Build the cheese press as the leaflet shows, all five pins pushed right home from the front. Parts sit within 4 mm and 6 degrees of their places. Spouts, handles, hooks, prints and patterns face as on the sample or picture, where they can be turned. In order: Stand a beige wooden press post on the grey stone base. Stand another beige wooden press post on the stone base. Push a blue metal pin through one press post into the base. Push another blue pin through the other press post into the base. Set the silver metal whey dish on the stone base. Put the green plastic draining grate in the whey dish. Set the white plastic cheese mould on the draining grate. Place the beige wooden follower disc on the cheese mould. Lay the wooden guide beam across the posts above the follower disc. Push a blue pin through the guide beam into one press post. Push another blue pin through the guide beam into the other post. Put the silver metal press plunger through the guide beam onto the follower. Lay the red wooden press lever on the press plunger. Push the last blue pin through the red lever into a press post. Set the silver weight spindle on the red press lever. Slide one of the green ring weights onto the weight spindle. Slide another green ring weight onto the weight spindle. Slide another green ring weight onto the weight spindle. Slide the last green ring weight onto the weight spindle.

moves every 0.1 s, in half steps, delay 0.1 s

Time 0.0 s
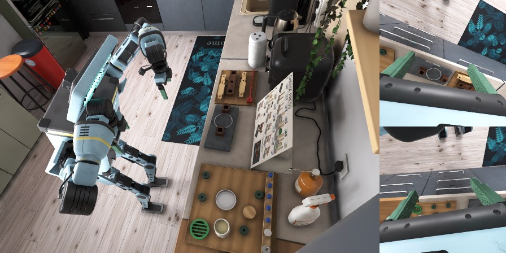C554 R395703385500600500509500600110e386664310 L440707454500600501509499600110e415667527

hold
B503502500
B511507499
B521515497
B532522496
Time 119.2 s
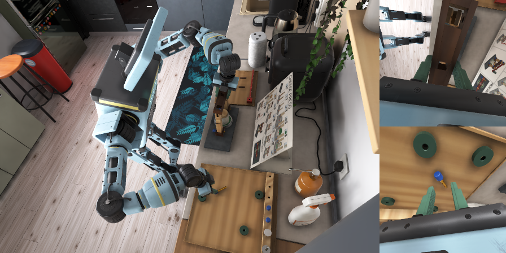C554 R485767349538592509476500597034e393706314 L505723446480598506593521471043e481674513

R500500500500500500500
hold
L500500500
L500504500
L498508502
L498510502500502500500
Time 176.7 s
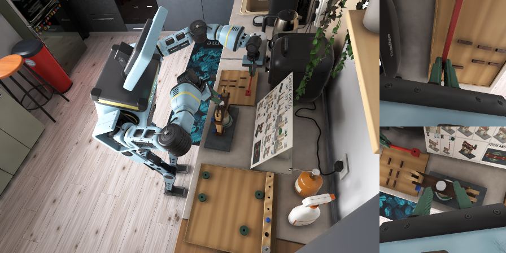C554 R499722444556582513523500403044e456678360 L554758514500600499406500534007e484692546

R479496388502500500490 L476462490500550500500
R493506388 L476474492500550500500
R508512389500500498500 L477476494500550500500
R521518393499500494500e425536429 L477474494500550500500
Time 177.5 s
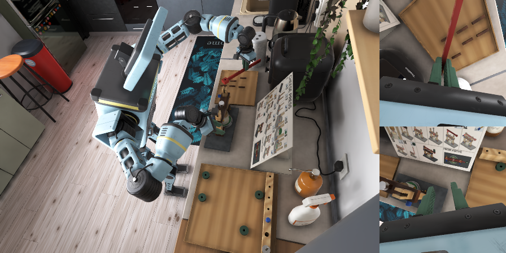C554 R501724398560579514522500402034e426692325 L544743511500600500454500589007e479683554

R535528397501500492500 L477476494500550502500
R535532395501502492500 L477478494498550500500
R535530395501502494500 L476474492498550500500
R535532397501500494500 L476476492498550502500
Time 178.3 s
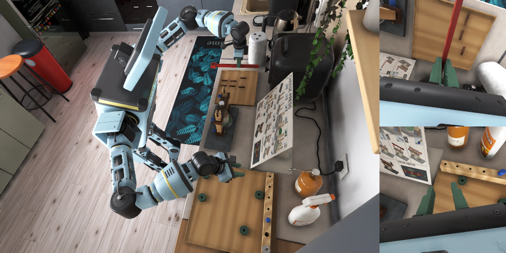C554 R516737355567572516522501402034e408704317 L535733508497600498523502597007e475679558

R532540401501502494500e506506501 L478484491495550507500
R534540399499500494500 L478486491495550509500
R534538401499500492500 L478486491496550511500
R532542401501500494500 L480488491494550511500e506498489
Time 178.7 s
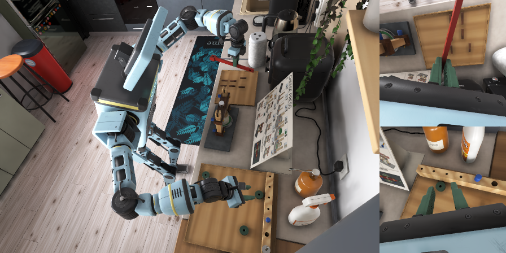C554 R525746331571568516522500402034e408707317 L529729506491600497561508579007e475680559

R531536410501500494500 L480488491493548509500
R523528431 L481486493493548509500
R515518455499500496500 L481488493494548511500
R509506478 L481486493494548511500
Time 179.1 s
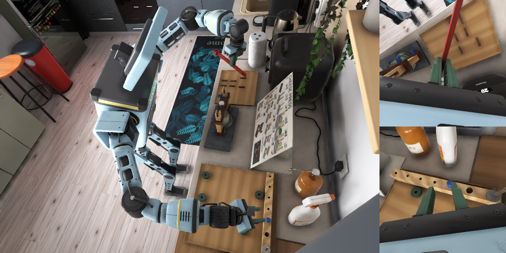C554 R531754312574565517522500402034e415711319 L525726504482598498585516551007e476680557

L480486491496550511500
R500500500 L480486491496550511500e506494485
L481486493494550511500e504492485
L481486493493550509500e502486486
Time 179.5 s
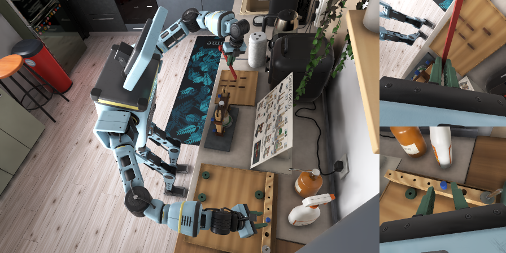C554 R533755309575564517522500402034e417712319 L521724502475597501595524520007e478681554

Re502498500 L480488489493548509500e497474480
L476488466495542509500e500466464
L473492438497536509500e509480448
L474494403499522504500e515490433
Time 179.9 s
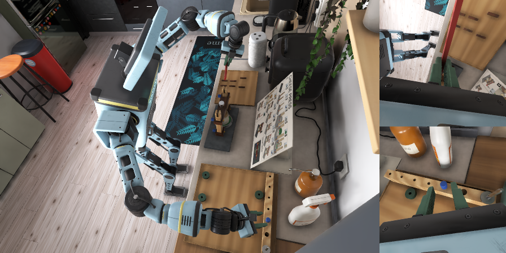C554 R532755310575564517522500402034e417712319 L516721499468595508593533481007e478676549

L473500377498508502500e518498416
L472502367e515498406
L472504367e509498397
L474498367e500498392
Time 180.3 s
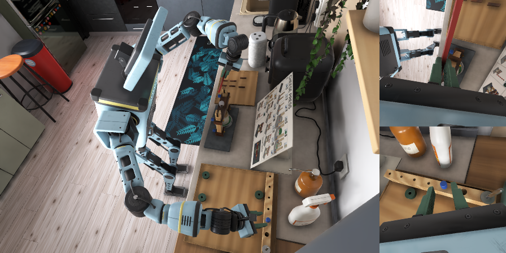C554 R532756310575564516522500402034e417712319 L510721474467594511589535471007e482675531

L472504367e497508385
L473504373e489512386
L477504388e482516393
L486512427
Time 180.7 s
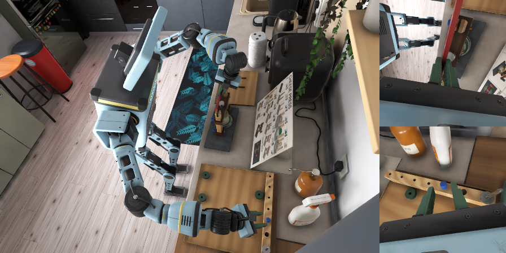C554 R532755309575564516521500402034e416712319 L503721446467594511589535472007e481675506

L492518465
L498512490
hold
hold
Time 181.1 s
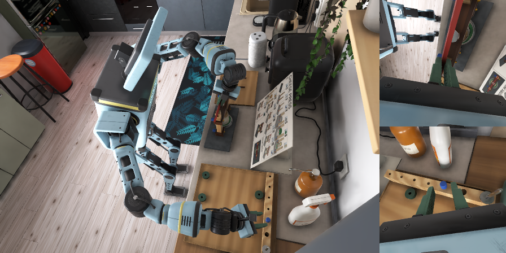C554 R532755309575564516521500402034e416712319 L501724435467594510589534472007e479679496

hold
L502504510502500500500
L503510518504500499500
L504512522
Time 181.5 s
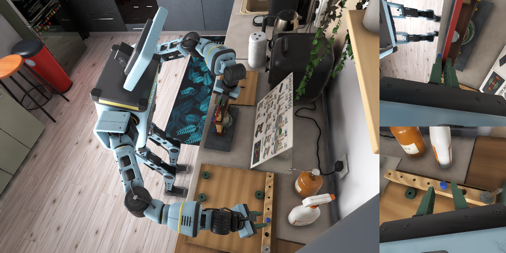C554 R532755309575564516521500402034e416712319 L501724436467594511590534472007e479679497

L501512518504502501500
L502510512
L500510502
L504506499
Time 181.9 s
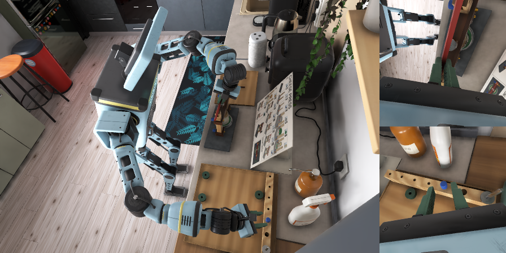C554 R532755310575564516521500402034e416712319 L502726440467593513589535472007e480679500

L506504499500500498500
L502502500496500490500
L498504500495500481500
L498506500492500475500e498468539
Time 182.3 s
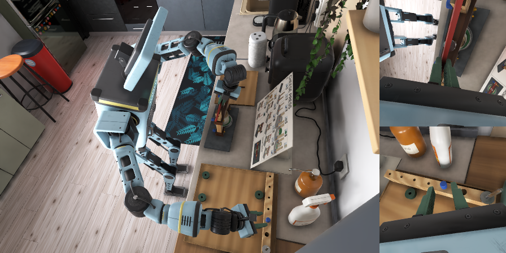C554 R532755309575564516521500402034e416712319 L502728439470595512590533472007e481679501

L498506500491500471500
L498504500491500471500
L498506500492500475500
L500500500493500485500
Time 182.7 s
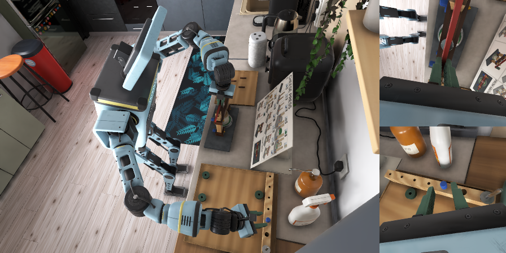C554 R532755309575564516521500402034e417712320 L502729440490599506595512470007e480673509

hold
L500500500
hold
hold
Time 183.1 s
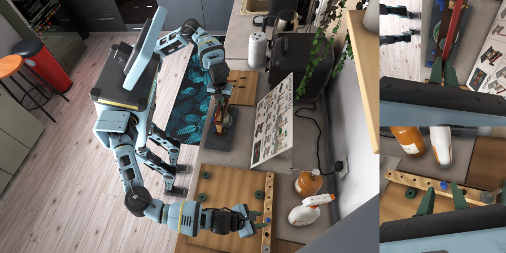C554 R532755309575564516521500402034e417712320 L502729440496600503595504470007e480671512

hold
L500504500499500496500
L500510502499500494500e497492505
L500514502499500494500
L500516502
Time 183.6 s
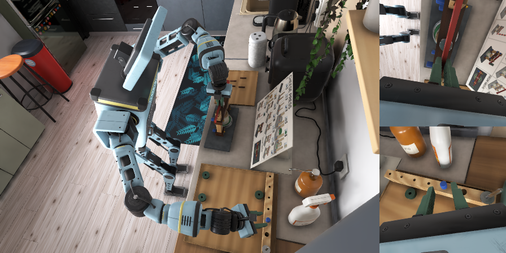C554 R532755309575564516521500402034e417712320 L502730440499600503595502470007e479670513

L500514500
L500512500
L500508500
hold
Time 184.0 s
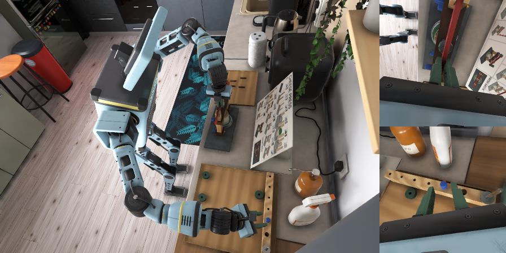C554 R532755309575564516521500402034e416712319 L502733440500600503595501470007e480671513

hold
R500500500 L500502500500500500517
hold
hold
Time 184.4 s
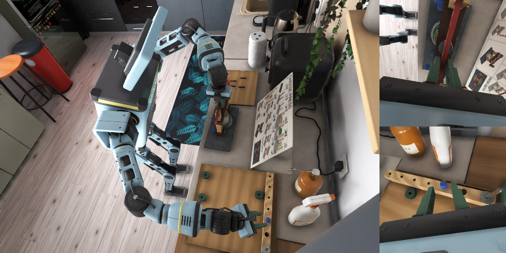C554 R532755309575564516521500402034e416712319 L502734440500600503595501470021e480671513

hold
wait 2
R511512502
R519524505502500500500
R525530506502498500500
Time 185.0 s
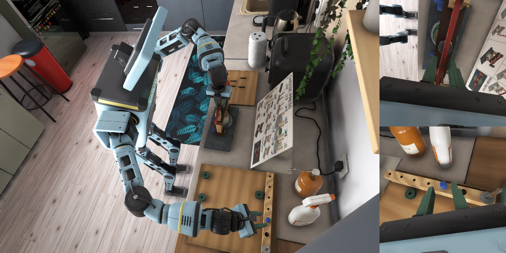C554 R533756309575564516521500402034e417712320 L502734440500600503595501470024e480671513

R525528504
R523524506
R517520505
R511512502
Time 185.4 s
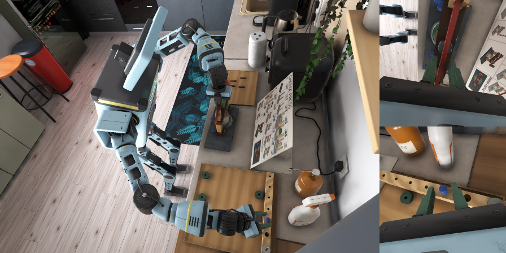C554 R538762311575564518522501403034e424716323 L502734440500600503595501470024e480671513

hold
hold
R500500500500500500466
hold
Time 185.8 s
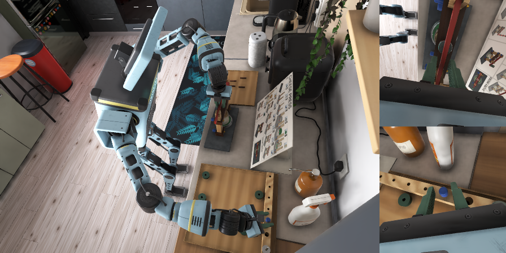C554 R540763311575564518522501402034e425717324 L502734440500600503595501470024e480671513

R500500500
hold
hold
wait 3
R500482500 L500484500
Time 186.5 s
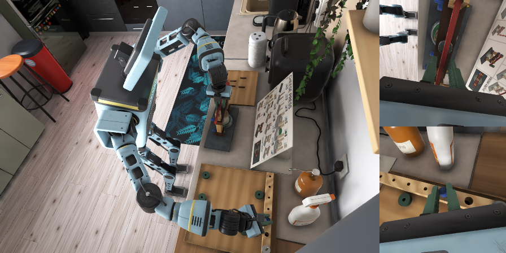C554 R540763311575564518522501403016e425717324 L502734440500600503595501470024e480671513

R500464500 L500466500
R500442500 L501448504500506500500
R500436500 L501442508500512500500e488476502
R500454500 L503460506
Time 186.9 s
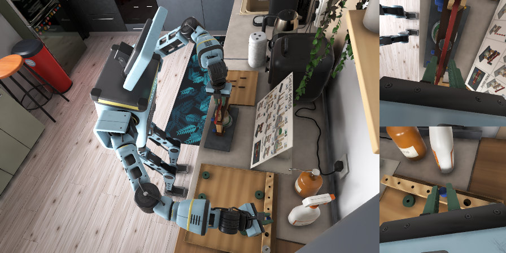C554 R540756311575564518522501403016e424714323 L502727440500600503595501468024e479669513

L500486502500504500500
Re500514500
R497494507500498500500 L502500502500504500476
R484474523497492505500 L504498510500518500500
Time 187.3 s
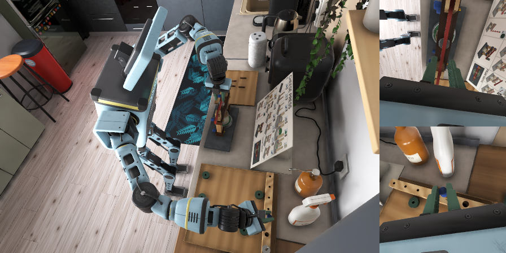C554 R540751311575564518522501403016e424712323 L502722441500600503593501464024e478667514

R468456542491484508500 L505494517500532500500
R454466563488476510500 L505492519498536500500
R444482574486470513500 L505494519498536500500
R440490577484468515500 L505494517500536500500e501502520
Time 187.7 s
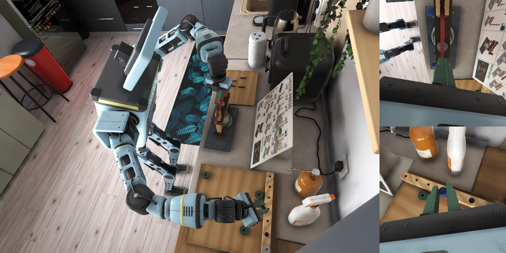C554 R533744320570568522533496406016e418709320 L503721444500600502585501447000e479668517

R438488579484466515500 L507494519500538500500e499496516
R438488579485466517500 L507494519500538498500e501500518
R438488579485466517500 L505494519498536498500
R440486579484468515500 L505494519498536500500
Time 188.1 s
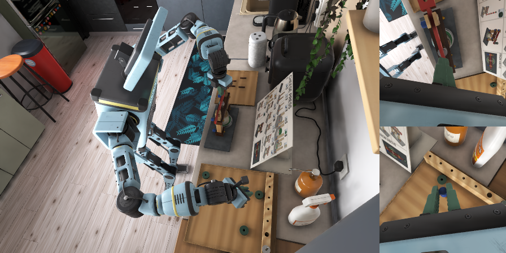C554 R520742336556578527555489417016e412707318 L505720448501600502566500425000e479669521

R440490579484468515500 L507498519500538502500
R440488577484466515500 L507496519500536500500
R440488577484466515500 L507498517500536500500
R440486577484468515500 L505502519500536500500e501506520
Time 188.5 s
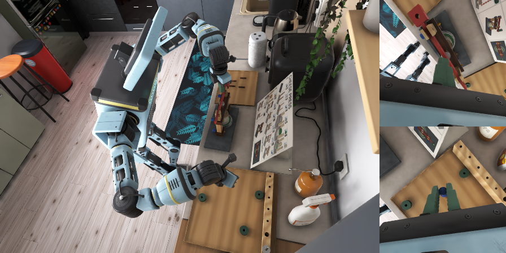C554 R506739353541587528574487435016e410705317 L506719452501600500543500410000e480671525

R442486579484468515500 L505504519500536500500e501502516
R446486578482468513500 L505502519500538500500
R448488578482468511500 L505506519500538500500
R452490577481466509500 L505508519500536500500
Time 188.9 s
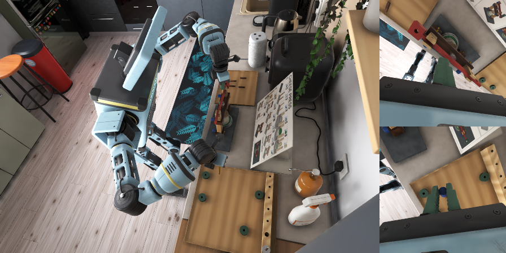C554 R494736369526594524589487456016e414701319 L507719456501600500517500401000e481672529

R458488576481468507500 L505506519500536500500
R462490575481468507500 L507506519500536500500
R466492575481468505500e554468530 L507508519500538500500
R472492574480468503500e554460533 L505508519500536500500e503506516
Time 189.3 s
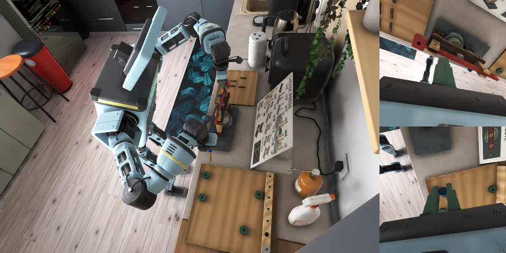C554 R484734385515598515597488481016e423698323 L508721460501600500489500401000e482675533

R476492575480466501500e560460543 L505508519500536500500e501506518
R480492574480466499500e565470550 L505506517500536500500e503508518
R484494574479468497500e564472554 L505514515500532502500e505512515
R488496573481468497500e563472560 L504522510500520502500
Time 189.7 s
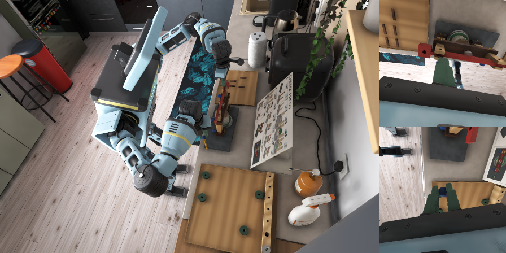C554 R478733401512599502599488507016e436690332 L510722464501600500462500407000e482678537

R492496570481468495500e558468565 L501522506500508500500
R495498570481468493500
R500496571483468493500 L500504500
R504498570482466491500
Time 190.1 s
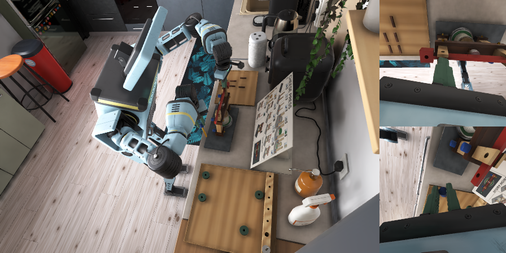C554 R476732414516598492595487530016e449684346 L510726466500600500454500411000e482679539

R508498570482466489500
R512498569482468489500 L500498500
R513498567484470489500
R514498569482468487500e526478581
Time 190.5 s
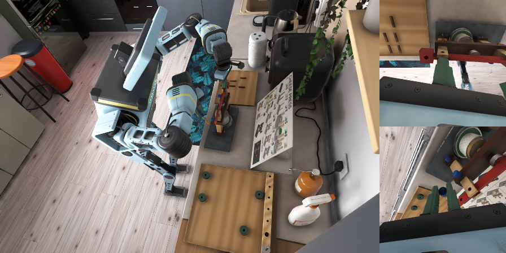C554 R477731431527595483582487556016e458679363 L510726466500600500454500411000e482680538

R513498567482468487500e517474578
R514498569484468487500
R514498569484468487500
R514500569482468487500
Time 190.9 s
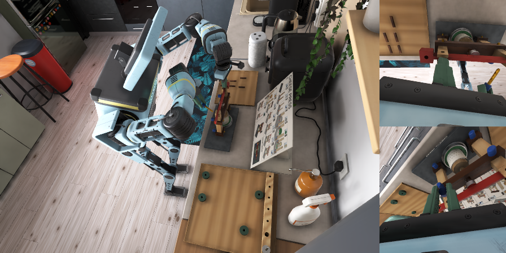C554 R480731444539590479567488573016e463675380 L510726466500600500454500411000e482680538

R514498569482468487500
R514498571482468489500
R516500570484470489500
R522506569486474488500
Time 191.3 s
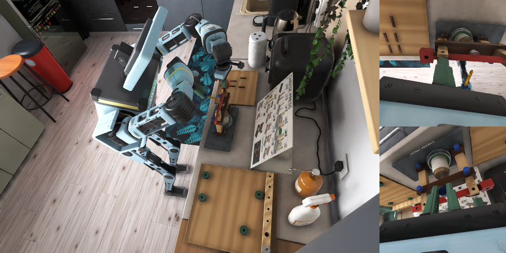C554 R483731461553582479544495590016e464673397 L510726466500600500454500411000e482680538

R525512567490480491500
R525514551495488495500
R519514531e507524527
R512508512
